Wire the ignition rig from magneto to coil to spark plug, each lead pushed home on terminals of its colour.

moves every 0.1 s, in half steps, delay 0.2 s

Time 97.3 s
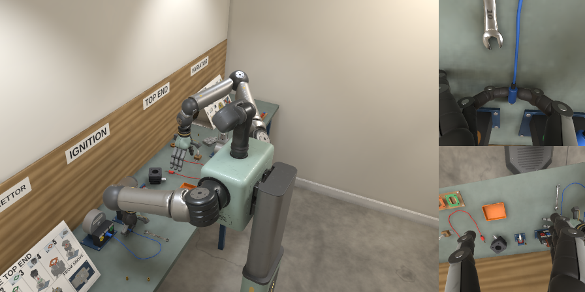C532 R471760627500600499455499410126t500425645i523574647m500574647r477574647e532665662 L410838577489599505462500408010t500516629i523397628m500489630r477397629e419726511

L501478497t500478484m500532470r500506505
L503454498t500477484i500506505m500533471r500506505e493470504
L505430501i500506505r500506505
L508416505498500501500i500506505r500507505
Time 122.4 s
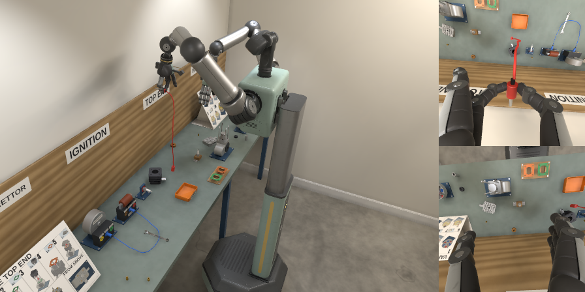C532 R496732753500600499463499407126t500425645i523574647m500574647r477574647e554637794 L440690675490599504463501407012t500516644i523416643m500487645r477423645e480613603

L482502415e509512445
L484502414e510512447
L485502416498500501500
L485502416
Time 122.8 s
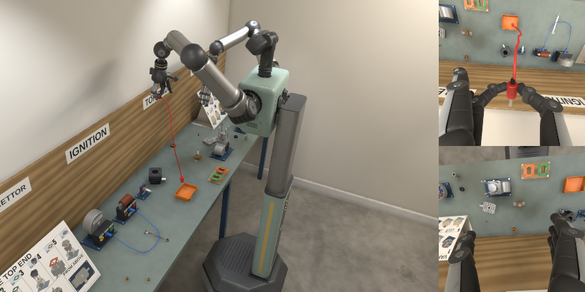C532 R496732753500600499463499407126t500425645i523574647m500574647r477574647e554637794 L435691657491599505463501407012t500516644i523416643m500487645r477423645e482615589

L485502416
L485502416
L484504419e512512462
L483502417e516512465
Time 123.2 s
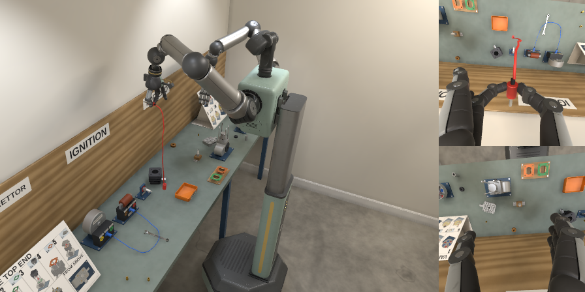C532 R496732753500600499463499407126t500425645i523574647m500574647r477574647e554637794 L432691639490599505462501407012t500516644i523416643m500487645r477423645e485619576

L485502416e513514467
L489510423497500499500
L502548448
L515592475497500502500
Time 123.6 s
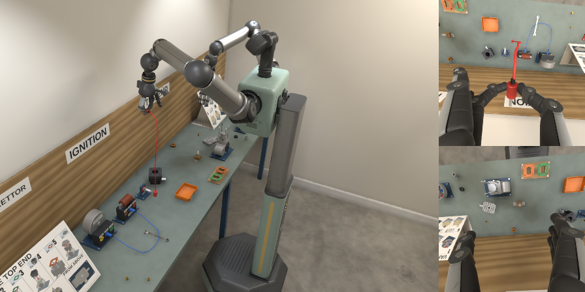C532 R496732753500600499463499407126t500425645i523574647m500574647r477574647e554637794 L427692621490599505462501407012t500516644i523416643m500487645r477423645e489622566

L530616484497500502500
L544624483497500502500e483580452
L552624481497500502500e484588454
L554622477495500503500e488586461
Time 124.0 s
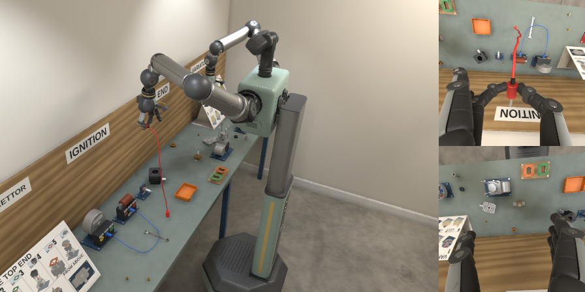C532 R496732753500600499463500407126t500425645i523574647m500574647r477574647e554636794 L430710613490599503462499407012t500516644i523416643m500487645r477423645e488633557

L556622476494500501500e491582466
L557624478494500501500e495582468
L549624478495500503500e495578480
L541626478495500503500e493570488
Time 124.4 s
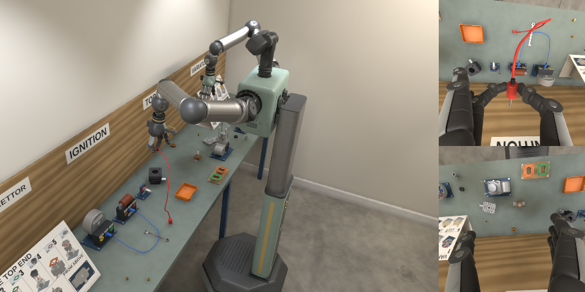C532 R496732753500600499463500407126t500425645i523574647m500574647r477574647e554636794 L441737608489599500462495408012t500516644i523416643m500487645r477423645e485652547

L524628481492502502500e476544507
L511632484489502504500e458526527
L488628488488500507500
L470628492487500505500
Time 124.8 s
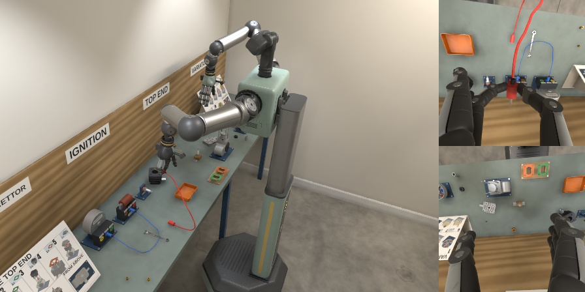C532 R496732753500600499463500407126t500425645i523574647m500574647r477574647e554636794 L449765604487599495462491408012t500516644i523416643m500487645r477423645e483666545

L454620497487502505500
L444612500488502507500e437556575
L443606502490500506500e457582556
L446602504493500504500e474594546
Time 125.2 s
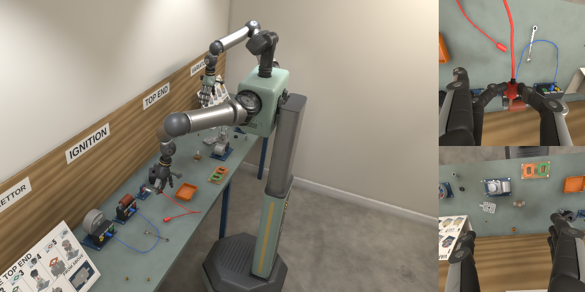C532 R496732753500600499463500407126t500425645i523574647m500574647r477574647e554636794 L443793601484597485463480409012t500516644i523416643m500487645r477423645e468672559

L451588508497500502500t500461472m500551456e486588536
L458572511497500502500e492574533
L468554512
L477538512
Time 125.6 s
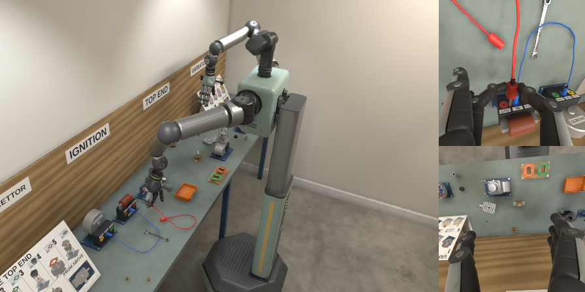C532 R496732753500600499463500407126t500425645i523574647m500574647r477574647e554636794 L431815602481596479463473411012t500516644i523416643m500487645r477423645e461690570

L486520508
L498504504
hold
hold
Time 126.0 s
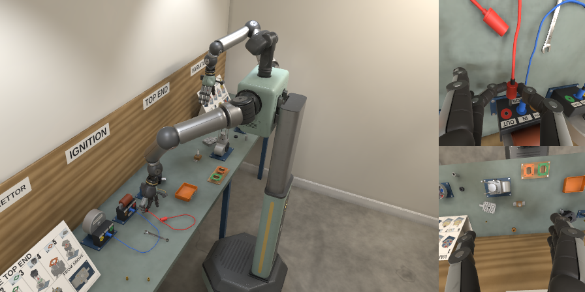C532 R496732753500600499463500407126t500425645i523574647m500574647r477574647e554636794 L425825604480595478463472411012t500516644i523416643m500487645r477423645e459698576

L502498499
hold
L501498502
L503496505
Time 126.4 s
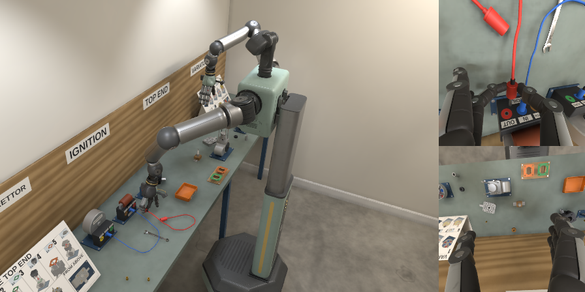C532 R496732753500600499463500407126t500425645i523574647m500574647r477574647e554636794 L425825604480595478464472411012t500516644i523416643m500487645r477423645e459698576

hold
L501498502
hold
hold
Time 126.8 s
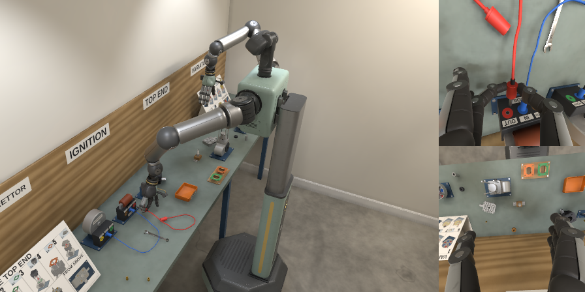C532 R496732753500600499463500407126t500425645i523574647m500574647r477574647e554636794 L425825605480595478464472411012t500516644i523416643m500487645r477423645e459698576

hold
L499498503
L495498508
L493496509
L494496506500498500500
L494498506
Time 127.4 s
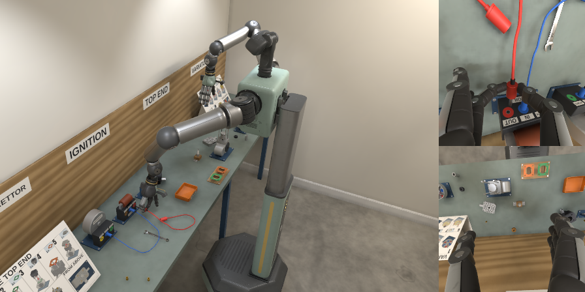C532 R496732753500600499463500407126t500425645i523574647m500574647r477574647e554636794 L424825606480595478463472411012t500516644i523416643m500487645r477423645e459698577

L495498508
L492498507
L491498505
L491498505
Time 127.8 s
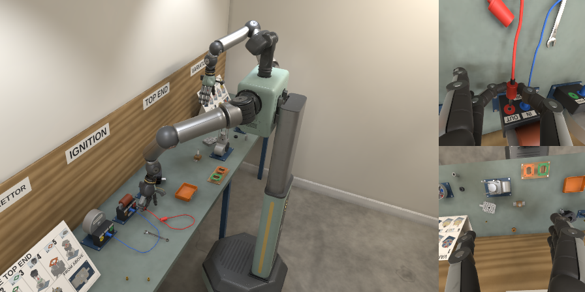C532 R496732753500600499463500407126t500425645i523574647m500574647r477574647e554636794 L423825607480596478464472411012t500516644i523416643m500487645r477423645e458699579

L493498504501500502500
L492498502
L490496503
L491498505
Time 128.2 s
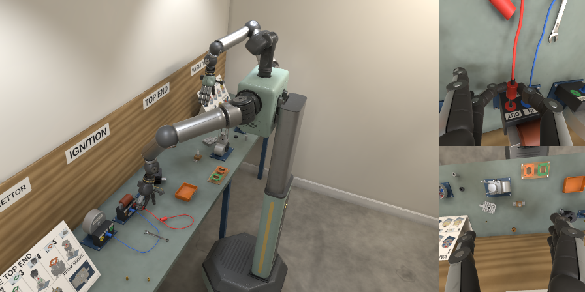C532 R496732753500600499463500407126t500425645i523574647m500574647r477574647e554636794 L421825608480596478464472411012t500516644i523416643m500487645r477423645e458699580

L491498505
L491498505
L490498506
L488498507
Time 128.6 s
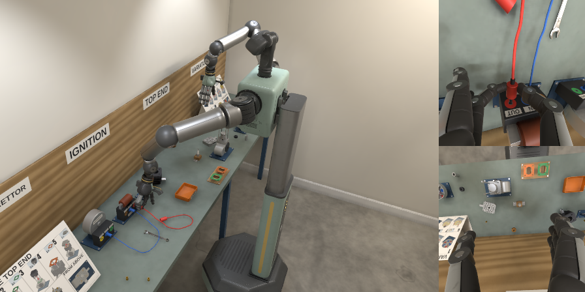C532 R496732753500600499463500407126t500425645i523574647m500574647r477574647e554636794 L419825609480595478464472411012t500516644i523416643m500487645r477423645e457699581

L484496507
L480496510
L485498506
L485496509
